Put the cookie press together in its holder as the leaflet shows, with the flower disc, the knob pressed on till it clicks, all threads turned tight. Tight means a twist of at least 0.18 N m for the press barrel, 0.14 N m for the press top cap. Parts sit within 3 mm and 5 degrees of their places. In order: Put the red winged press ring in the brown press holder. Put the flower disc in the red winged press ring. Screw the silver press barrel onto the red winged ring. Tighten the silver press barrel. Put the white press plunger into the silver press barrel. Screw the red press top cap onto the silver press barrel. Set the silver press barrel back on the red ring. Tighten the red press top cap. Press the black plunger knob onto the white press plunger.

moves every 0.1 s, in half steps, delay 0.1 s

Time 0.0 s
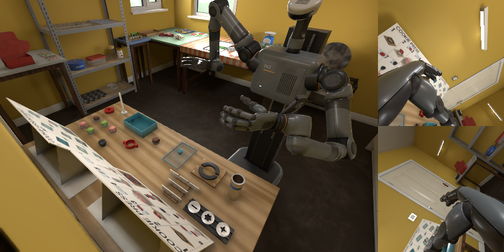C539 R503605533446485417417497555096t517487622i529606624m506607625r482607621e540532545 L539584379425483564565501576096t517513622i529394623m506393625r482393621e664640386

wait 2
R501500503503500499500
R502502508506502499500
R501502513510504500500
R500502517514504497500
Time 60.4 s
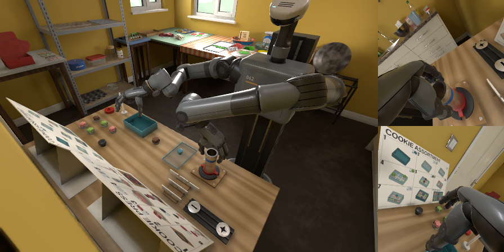C539 R429625428468594487406467499086t516495624i528597625m506598625r487540567e495614519 L524640372500600500408500538057t516490623i527417624m506417625r487460566e577561357

L503500499500398500500
L501500498500404500500e521524470
L501500498500416500500
L503500499500448500500
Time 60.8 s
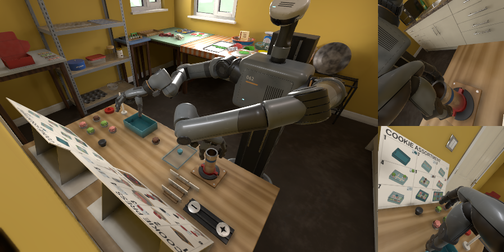C539 R430625428468594486406467499086t516495624i528597625m506598625r487540567e495614519 L525640372500600499406500467057t516490623i527417624m506417625r487460566e579568352

L502500501502480501500
hold
hold
Lt500497500i500502500m500502500
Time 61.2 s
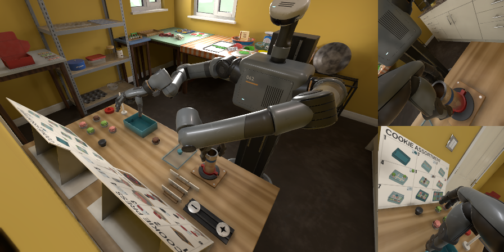C539 R430625428468594486406467499086t516495624i528597625m506598625r487540567e495614519 L525640373500600500412500452057t516490623i527417624m506417625r487460566e582569349

Lt500491500i499508500m500508500
Lt500488500i499512500m500512500
Lt500489500i499512500m500512500
Lt501500500i500499500m500499500
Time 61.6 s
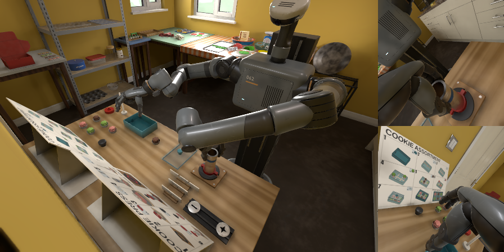C539 R430625428468594486406467499086t516495624i528597625m506598625r487540567e495614519 L525640373500600500412500452040t516482624i526426625m506426625r487460566e582569349

Lt501494499i500499500m500500499r500500499
Lt501485497i500503499m500503498r500500497
Lt501483496i499508498m500507497
L500498500500502500500t501486497m500508497r500500497
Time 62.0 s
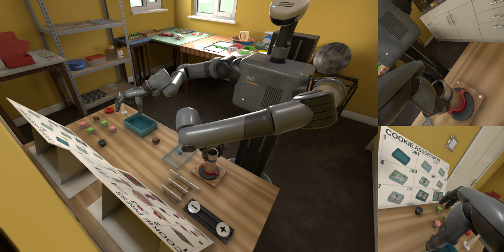C539 R429625428468594486406467499086t516495624i528597625m506598625r487540567e495614519 L525640373500600500412500452037t517479623i526425625m506425624r487460564e582569349

L500498500500524500500t501483496i499512498m500512497r500500497
L500498500500550500500m500511498r500500497
L499500502500576500500r500500497
L497500501499594502500i499510498r500500497
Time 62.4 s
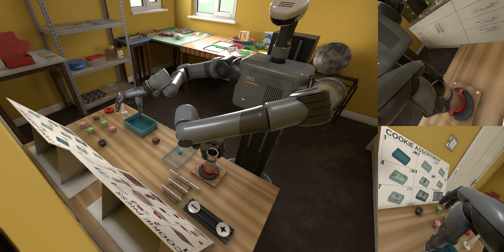C539 R430625428468594487406467499086t516495624i528597625m506598625r487540567e495614519 L525640372500600500403500476036t516479623i526427624m506427624r487460561e580568351

L497498501499602502500e486460531
L500498500499604502500
L500500500499604502500r500499499
L497500501499604502500
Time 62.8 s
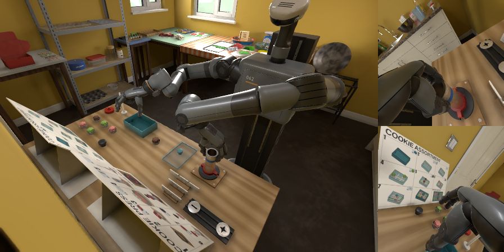C539 R429625428468594486406467499086t516495624i528597625m506598625r487540567e495614519 L524640372500600500413500549036t516479623i526427624m506427624r487460558e577561357

L497500501499604502500
L499500502499604502500r500499499
L499500502500604500500e541456487
L499500502500604500500
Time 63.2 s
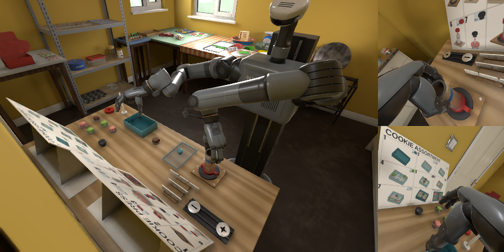C539 R429625428468594486406467499086t516495624i528597625m506598625r487540567e495614519 L524640372500600500473500596036t516479623i526427624m506427624r487458557e582553356

L501500503501602503500
L499500504502602501500
L501500503500602500500
L502500501500604500500e583494458
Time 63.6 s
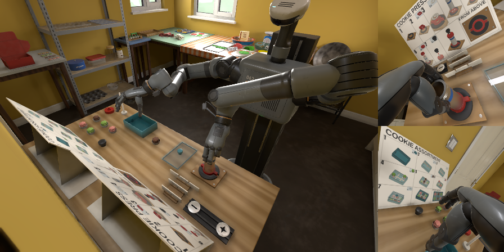C539 R430625428468594486406467499086t516495624i528597625m506598625r487540567e495614519 L523641373500600500548500588036t516479623i526427624m506427624r487458557e594546350

L502500501502604501500
L503500499502602501500
L504500498502590501500
L504502498503576499500
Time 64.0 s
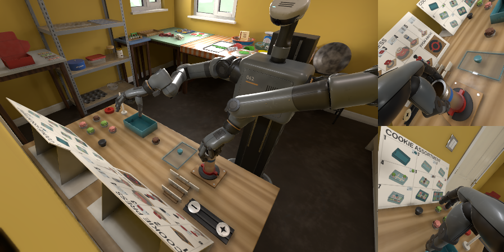C539 R430625428468594486406467499086t516495624i528597625m506598625r487540567e495614519 L524641373500600499595500531036t516479623i526427624m506427624r487458557e611547341

L501500498503554499500e531522483
L499500497502526501500
hold
hold
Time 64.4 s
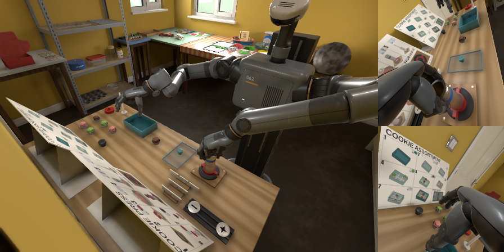C539 R430625428468594486406467499086t516495624i528597625m506598625r487540567e495614519 L524641373500600499600500498036t516479623i526427624m506427624r487458557e619551338

Lt502485498i499508499m500508498r500499500
Lt501494499i500503499m500503499
L500498500500502500500t500501500i500499500m500499500r500501500
L499498502500498500500r500501500
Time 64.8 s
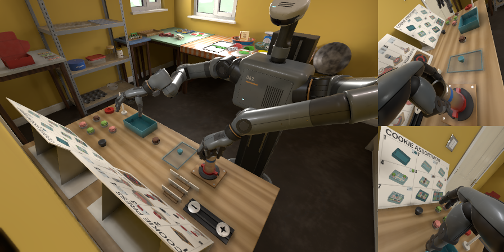C539 R430625428468594486406467499086t516495624i528597625m506598625r487540567e495614519 L524641373500600500600500499037t516480623i526426624m506427624r486457557e619551337

L499498502501474498500t500501500i500498500m500498500
L499500502501446498500t500502500i500498500m500498500
L499500502500422500500t500505500i500495500m500494500r500500501e452478523
L496498502498408499500t500508500i501493500m500492500r500501505
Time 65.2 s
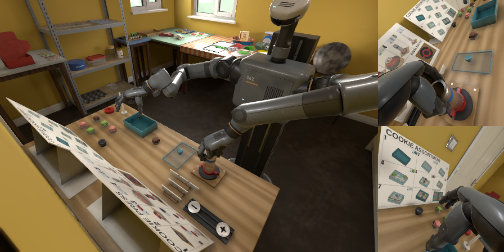C539 R430625428468594487406467499086t516495624i528597625m506598625r487540567e495614519 L524641373500600501597499524043t516483623i526424624m506424625r487458557e616548340

L497498501498398499500t501507500m500494500r500501505
L497500498498396499500t501504500r500501506
L498500499498394499500r500500505
L501500498498394499500r500500504
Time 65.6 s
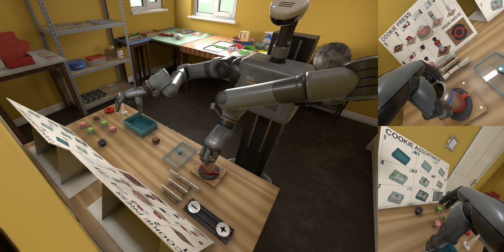C539 R430625428468594487406467499086t516495624i528597625m506598625r487540567e495614519 L523641373500600501555499584056t517490623i527417624m506417625r487460563e601546346

L503500499498396499500e426516544
L503500499499394497500t500499500
L501500498499394497500r500500501
L502502497499394497500
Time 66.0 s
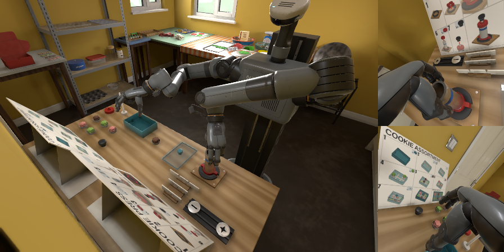C539 R430625428468594487406467499086t516495624i528597625m506598625r487540567e495614519 L524640373499600501480499598057t517490623i527417624m506417625r487459566e586550354

L504502498499396497500
L503500499499396497500
L503500499500398500500
L503502499500396500500
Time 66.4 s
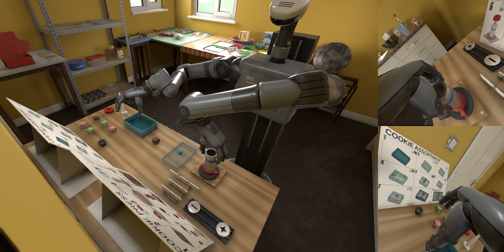C539 R429625428468594486406467499086t516495624i528597625m506598625r487540567e495614519 L524640372500600500417500555056t517490623i527417624m506417625r487459567e578559357

L503500499501396498500e501536484
L501500498501398498500
L501500498500406500500
L503500499500416500500
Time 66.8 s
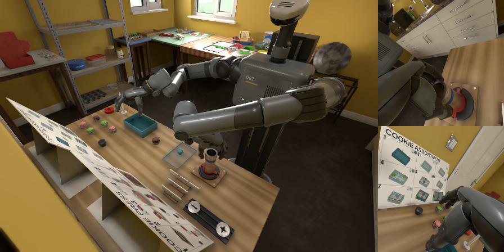C539 R429625428468594486406467499086t516495624i528597625m506598625r487540567e495614519 L524640373500600500402500482056t517490623i527417624m506417625r487459567e578568353

L503500499500448500500
L500500500502480501500
hold
hold
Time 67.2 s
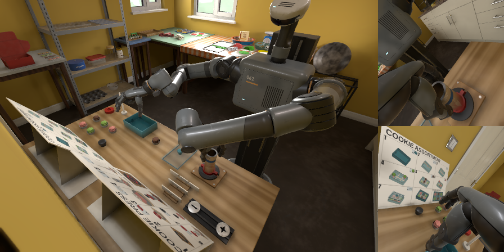C539 R430625428468594486406467499086t516495624i528597625m506598625r487540567e495614519 L525640373500600500412500452056t517490623i527417624m506417625r487459567e582571349

Lt500497500i500502500m500502500
Lt500492500i499508500m500508500
Lt500488500i499512500m500512500
Lt500489500i499512500m500512500
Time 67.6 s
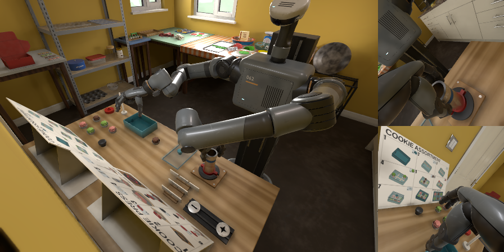C539 R430625428468594486406467499086t516495624i528597625m506598625r487540567e495614519 L525641373500600500412500452046t517485623i526422624m506422625r487459567e582571348

Lt500499500i500499500m500500499
Lt501490498i500501499m500502498r500500498
Lt502480496i500506499m500506497r500500497
Lt502477494i499510498m500510497
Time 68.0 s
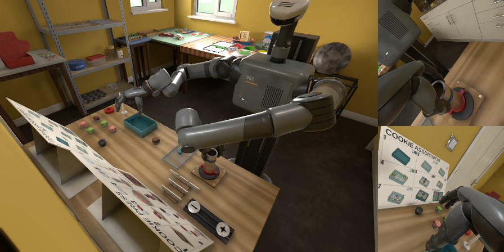C539 R429625428468594486406467499086t516495624i528597625m506598625r487540567e495614519 L524641373500600500412500452038t517480623i526426624m506425624r487459566e582571348

L502498501500504500500m500511497r500500497
L502498501500524500500t502477494i499514497m500515496r500500497
L502500501500550500500r500500497
L500500500499578502500r500500497
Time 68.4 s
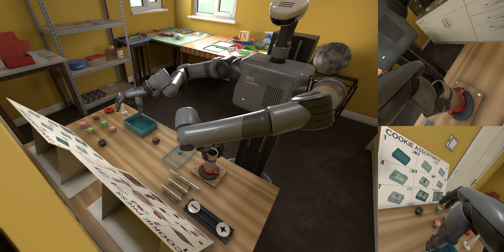C539 R430625428468594487406467499086t516495624i528597625m506598625r487540567e495614519 L525641372500600500407500463036t517478623i526427624m506426624r487459562e581570349

L499500502499598502500
L499500502498608499500t502476494r500499497e486460531
L500500500498610499500
L498500499499608502500
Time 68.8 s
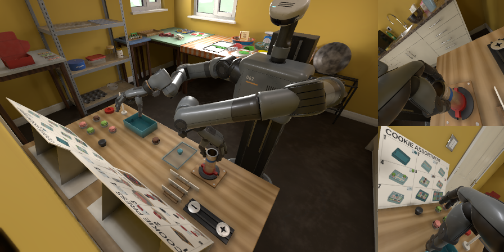C539 R429625428468594487406467499086t516495624i528597625m506598625r487540567e495614519 L524641373500600500406500534036t517479623i526427624m506427624r487459558e577565355

L498500499499608502500m500513496r500499499
L499502502499610502500
L499502502500610500500e537452489
L499500502500608500500
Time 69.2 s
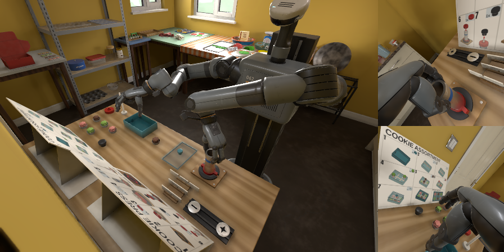C539 R430625428468594486406467499086t516495624i528597625m506598625r487540567e495614519 L524641373500600500460500592036t517479623i526427624m506427624r487458557e580556356

L499500502502606501500
L499502502502608501500
L501502503501606503500
L502502501500598500500e574488464
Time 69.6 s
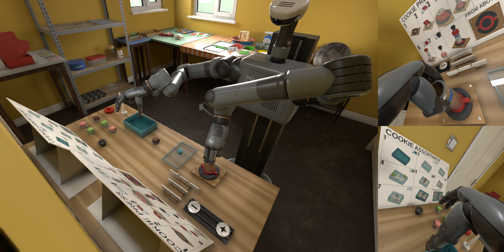C539 R430625428468594486406467499086t516495624i528597625m506598625r487540567e495614519 L523641373500600500539500592036t517479623i526427624m506427624r486458557e592548350

L502502501500588500500
L500500500502556501500
L500500500502520501500
hold
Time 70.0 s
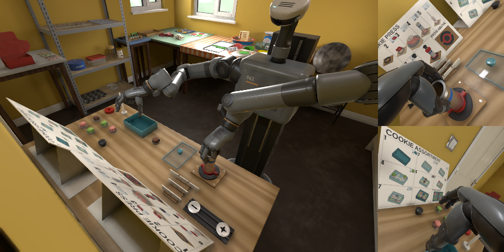C539 R430625428468594486406467499086t516495624i528597625m506598625r487540567e495614519 L524641373500600500580500560036t517479623i526427624m506427624r486458557e606547344

hold
L501500498500520500500
L502502497500538500500
L502502497500530500500
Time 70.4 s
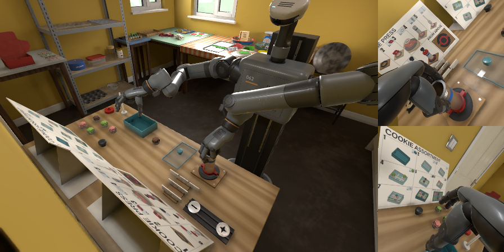C539 R429625428468594486406467499086t516495624i528597625m506598625r487540567e495614519 L524641373500600499585500552036t517479623i526427624m506427624r486458557e608547343

hold
hold
Lt500475493r500499499
L501500498500502500500
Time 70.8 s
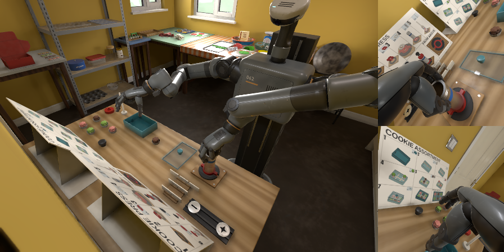C539 R429625428468594486406467499086t516495624i528597625m506598625r487540567e495614519 L524641373500600499590500544036t518479623i526427624m506427624r486458557e611548341

L501500498502512501500
L500500500502524501500
L500500500500520500500
hold
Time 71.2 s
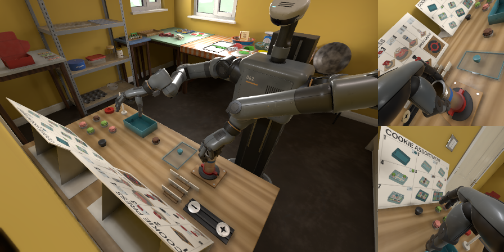C539 R430625428468594486406467499086t516495624i528597625m506598625r487540567e495614519 L524641373500600500594500535036t517479623i526427624m506427624r486457556e613549340

hold
L500500500500514500500
L500500500500526500500
L500500500500520500500
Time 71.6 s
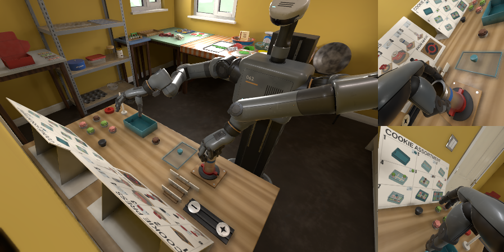C539 R429625428468594486406467499086t516495624i528597625m506598625r487540567e495614519 L524641373500600500596500527035t518479623i526427624m506427624r486457556e614549340

L500500500
hold
Lt497476493
hold
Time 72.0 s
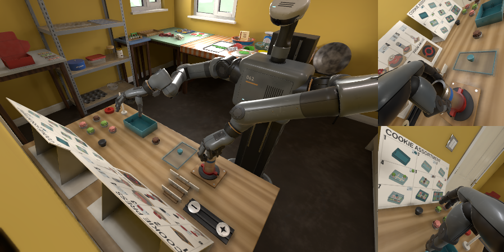C539 R430625428468594486406467499086t516495624i528597625m506598625r487540567e495614519 L524641373500600499597500522035t519479623i526427624m506427624r486457556e615550339

hold
Re503516492
Re508542481
R499498497e511558474
Re512562465
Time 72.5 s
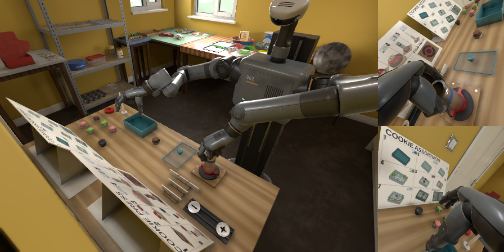C539 R430625428468594487406467499086t516495624i528597625m506598625r487540567e496618517 L524641373500600499597500523035t519479623i526427624m506427624r486457556e615550339

Re516560463 Le501496503
Re518556464
Lt496476494m500512497
hold
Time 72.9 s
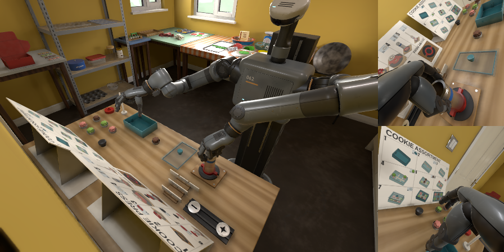C539 R429625428468594487405467499086t516495624i528597625m506598625r487540567e499631509 L524641373500600499597500523035t519479623i526427624m506427624r486457556e615549339

hold
R487484530500504500500t500501500m500499500 L500500500500504500500t497479495i500511498m500510497
R472472561500508500500t500506500i499494500m500493500 Lt498491498i500504499m500504499
R459472591502514501500t500511500i499489500m500488500 Lt500501500i500499500m500499500
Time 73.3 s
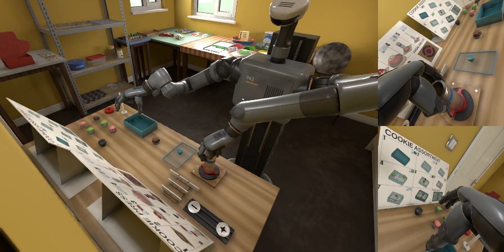C539 R428623430467594487406467500085t516495624i528597625m506597625r487540567e500631510 L524641373500600499597500522036t518479623i526427624m506427625r486457556e615549339

R452476608503520502500t500511500i499490500m500488500 Lt500501500i500499500m500499500
R447482614503524502500t500510500i499490500m500488500 Lt500501500i500499500m500498500
R447486614502526504500t500510500i499490500m500488500 Lt500501500i500498500m500498500
R447488614502524504500t500510500i499490500m500488500 L500498500500502500500t500504500i500495500m500496500
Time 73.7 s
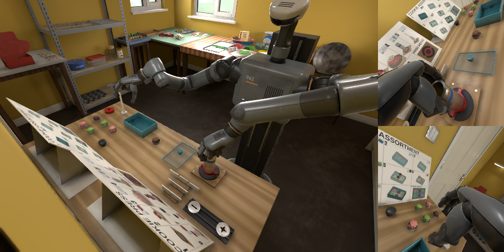C539 R419618453465593492407466512060t517508624i527585625m506583625r487540567e504630516 L524641373500600499598500521040t519482624i526425624m506425625r486457556e615549339

R449492613502522501500t500509500i499489500m500495500e513490524 L500494500t499511500i501490500m500491500r500502504
R455496600503518499500t500509500i499494500m500495500 L500472500t498512500i501492501r500503506
R461500585504512501500t500499499i500498499m500498499 L503450495t498507500i500495500r500502507
R472506561502506501500t501505499i500495499m500494499r500500499 L523442467500492500500t499501500r500501506
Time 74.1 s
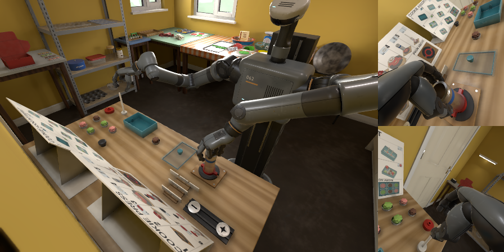C539 R408616476464593499410466526037t517519624i526572625m506573625r487540567e507629520 L524639373500600499598500520058t518491624i527416625m506417625r487459560e617548339

R482510541t500503500i500498500m500499500r500499500 L544446433501482503500r500500504
R494506520t501507500i500497500m500498500r500500499 L557454411502472501500r500500503e598494502
Rt500501500i500501500m500501500r500500501 L563460402501466498500t500499500e592498508
Rm500501500 L564464401499460497500e588504510
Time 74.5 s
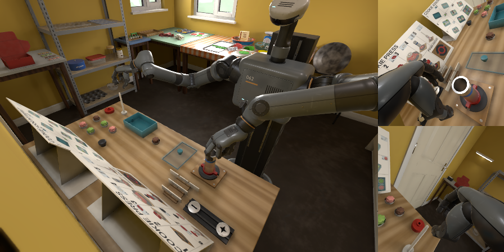C539 R404618486464593500411465529030t517523624i526570625m506569624r487540566e508630522 L532627361499600500595501532060t517492624i527415624m506416625r487460566e633546340

L566468402501458498500e583510514
L572470404501456498500e581514517
L578470405499456497500e574516520
L582474410498456499500
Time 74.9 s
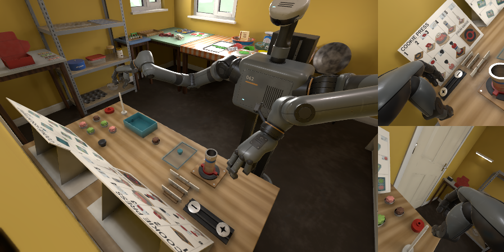C539 R404618486464593500411465529031t517523623i526570624m506570624r487540567e508630522 L546620340499600500581501559060t517492624i527415624m506416625r487460567e652548342

L583474412497458501500
L585476416494462501500
L585478420493468503500
L579484435493476503500
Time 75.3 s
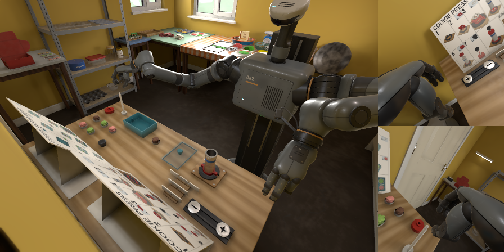C539 R404618486464593500411465529031t517523623i526570624m506570624r487540567e508630522 L564614321498600498559502581060t517492624i527415624m506416625r487460567e668554348

L569490453494486501500
L553498466
L534504475498498499500
L516504487
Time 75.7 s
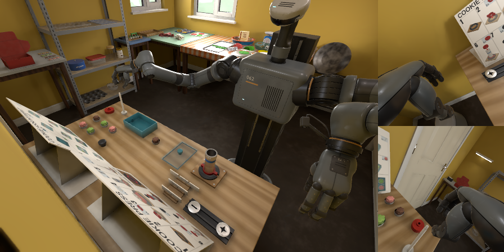C539 R404617486464593500411465529031t517523623i526570624m506570624r487540567e508630522 L578612310497600495549506587060t517492624i527415624m506416625r487460567e679561354

hold
L500500500
hold
R498502499
R493518495501500503500
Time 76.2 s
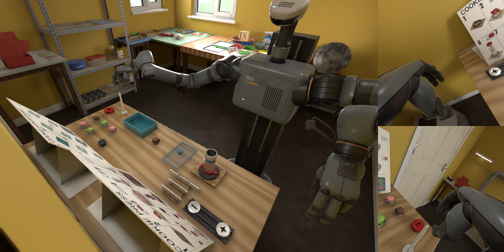C539 R404618486464593500411465529031t517523623i526570624m506570624r487540567e508630522 L580612308497600494549506587060t517492624i527415624m506416625r487460567e681562355

R487536494501500506500
R486544495
R488542496501500503500e512510501
R492534497501500503500e510508502
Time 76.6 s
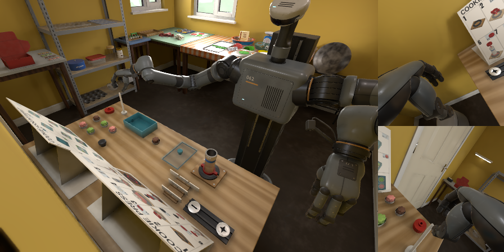C539 R401624485462592501412463528031t517523623i526570624m506570624r487540567e510632521 L580612308497600494549506587060t517492624i527415624m506416625r487460567e681562355

R498530499e510508502
R500528500
R500526500
hold
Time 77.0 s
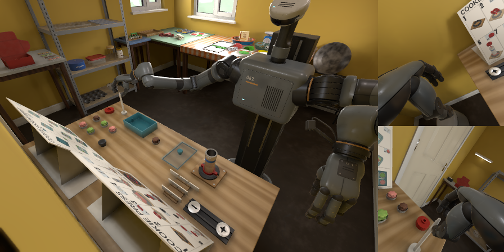C539 R400631485460592502412462528031t517523623i526570624m506570624r487540567e512633521 L580612308497600494549506587060t517492624i527415624m506416625r487460567e681562355

R500504500
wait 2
Rt500504500i500496500m500496500
hold
Rt500504500i500496500m500496500
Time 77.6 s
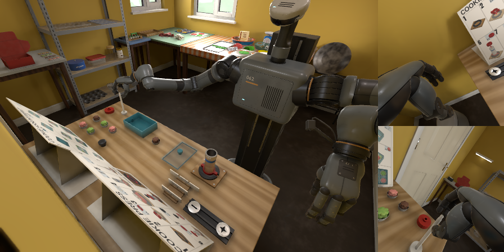C539 R400633485461592501412462528029t517524623i526570624m506569624r487540567e513634521 L580612308497600494549506587060t517492624i527415624m506416625r487460567e681562355

Rt500504500i500496500m500496500
Ri500496500m500496500
Rt500503500i500496500m500496500
Rt500503500i500495500m500496500
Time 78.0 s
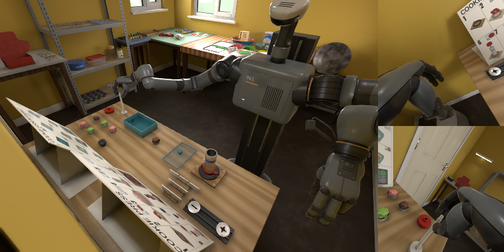C539 R400633485460592501412462528019t517529623i525564625m506564624r487540567e513634521 L580612308497600494549506587060t517492624i527415624m506416625r487460567e681562355

Rt500504500i500495500m500496500
Rt500504500i500495500m500495500
Rt500504500i500495500m500495500
Rt500504500i500495500m500495500
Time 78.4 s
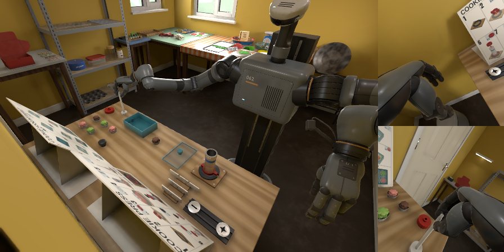C539 R400633485460592501412462528009t517533623i525558625m506559624r487540567e513634521 L580612308497600494549506587060t517492624i527415624m506416625r487460567e681562355

Rt500499500i500499500m500495500
Rt500501500i500498499m500499500
Rt501506498i500496498m500499499r500500499
Rt501512497i499494498m500498498r500500497
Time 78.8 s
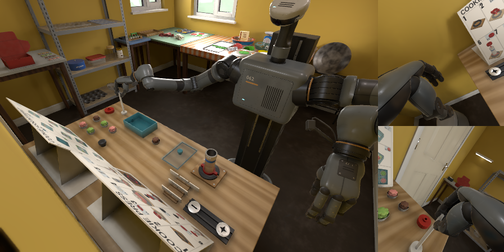C539 R400633485460592501412462528005t517533624i524556625m506553625r487540567e513634521 L580612308497600494549506587060t517492624i527415624m506416625r487460567e681562355

Rt501514496i499493498m500496498
R500494500r500500497
R500480500t501507498m500497499r500500497
R500464500r500500497
